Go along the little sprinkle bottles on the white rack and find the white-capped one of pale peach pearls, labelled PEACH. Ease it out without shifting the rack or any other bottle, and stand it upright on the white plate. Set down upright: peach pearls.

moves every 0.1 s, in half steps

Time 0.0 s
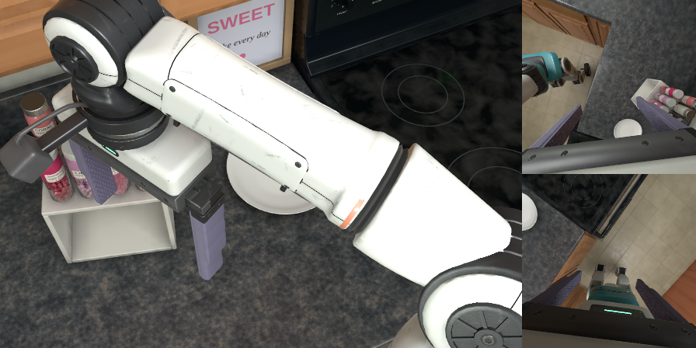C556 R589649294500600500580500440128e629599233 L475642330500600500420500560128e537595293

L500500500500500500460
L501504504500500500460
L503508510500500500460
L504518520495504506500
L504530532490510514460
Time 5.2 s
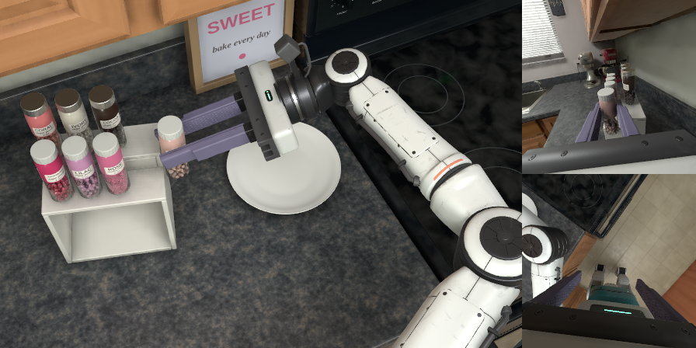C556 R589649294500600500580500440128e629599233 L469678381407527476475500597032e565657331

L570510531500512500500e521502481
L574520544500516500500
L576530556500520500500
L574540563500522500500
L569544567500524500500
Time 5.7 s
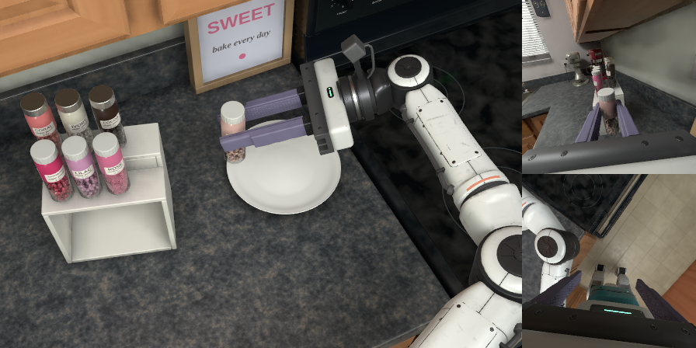C556 R589649294500600500580500440128e629599233 L489684394404526491491500600032e569661327

L564548566500524500500e499524503
L562554565500522500500e494526508
L554560559500522500500
L545564549500522500500
L532562534500516500500
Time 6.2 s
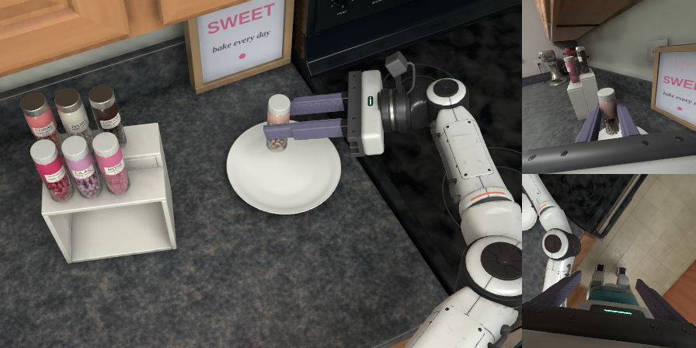C556 R589649294500600500580500440128e629599233 L504700410404526511512500599032e568670329

L520554519499510498500
L507538510
L503522503
L500510500
hold
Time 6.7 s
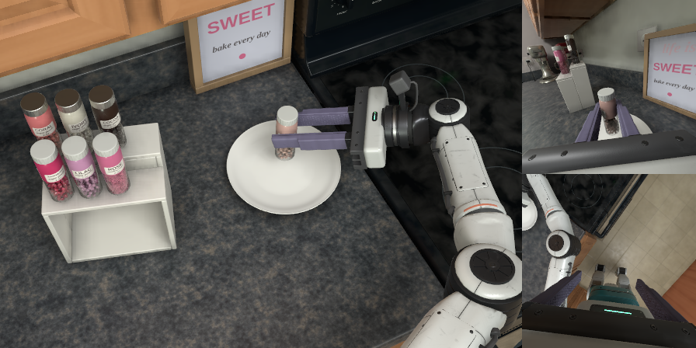C556 R589649294500600500580500440128e629599233 L507709413405527515516500599032e566676329

L500500500
hold
L500500500
L500506500
L500516500
L500528500
L500536500
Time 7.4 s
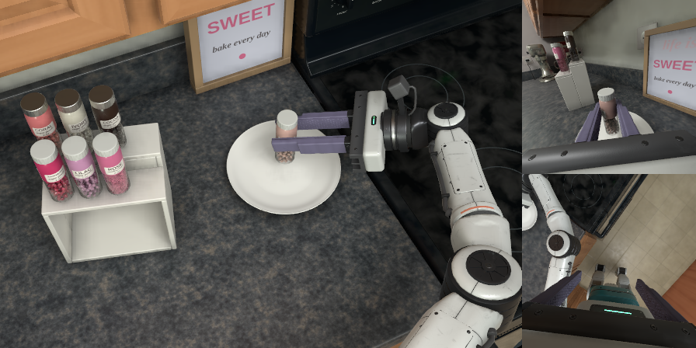C556 R589649294500600500580500440128e629599233 L507712413405527515516500599032e565678330

L500534500
L500528500
L500520500
L500516500
L500512500
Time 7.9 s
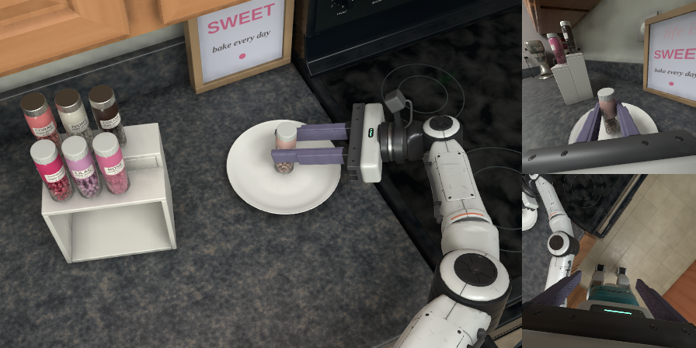C556 R589649294500600500580500440128e629599233 L507719413405527515516500599032e563682331

L500508500
L500504500
hold
hold
L500502500500500500520
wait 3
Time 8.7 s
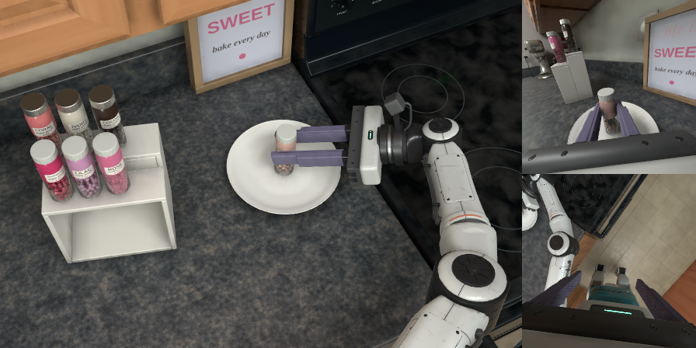C556 R589649294500600500580500440128e629599233 L507720413405527515516500599041e563682331

hold
hold
L504498501500500500528
L514496498
L530490495
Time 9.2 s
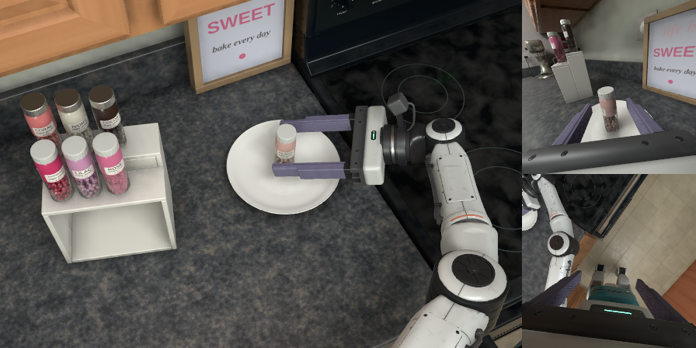C556 R589649294500600500580500440128e629599233 L509720413405527515516500599080e563682331

L550484491
L566474490
L576462487
L574456488
L563454489
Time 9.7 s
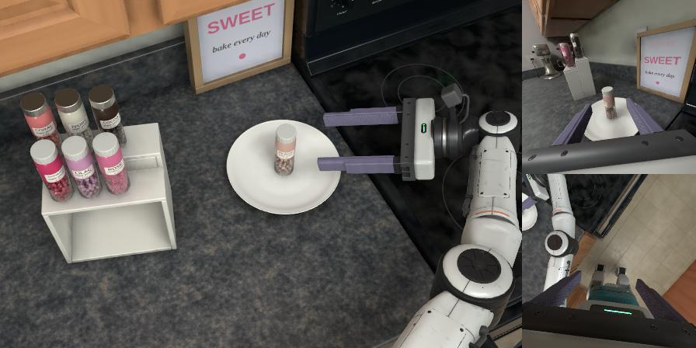C556 R589649294500600500580500440128e629599233 L528711410405527516516500599080e563679331

L544462493
L527476494
L513488496
hold
L500498500
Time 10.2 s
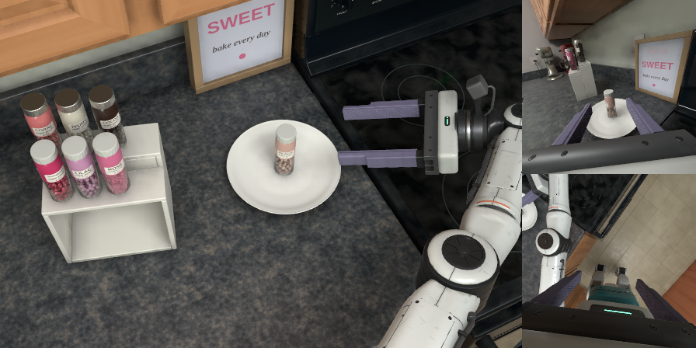C556 R589649294500600500580500440128e629599233 L533706409405527515516500599080e559677335

hold
hold
hold
hold
hold
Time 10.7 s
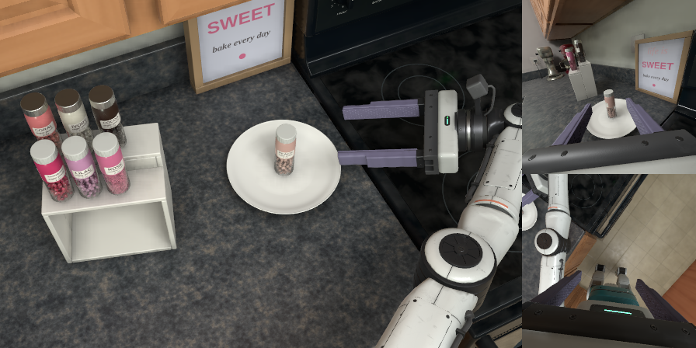C556 R589649294500600500580500440128e629599233 L533706409405527515516500599080e558677335

hold
hold
hold
hold
hold
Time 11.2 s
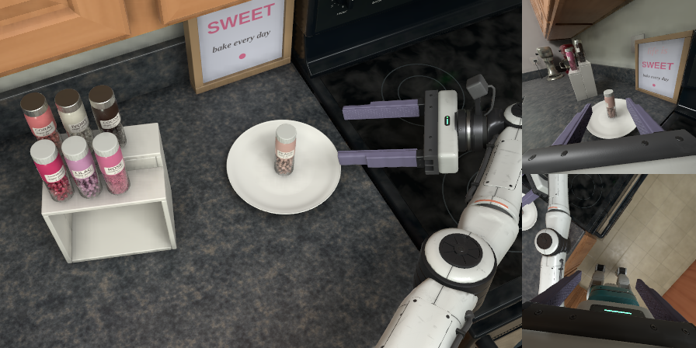C556 R589649294500600500580500440128e629599233 L533706409405527515516500599080e558677335

done
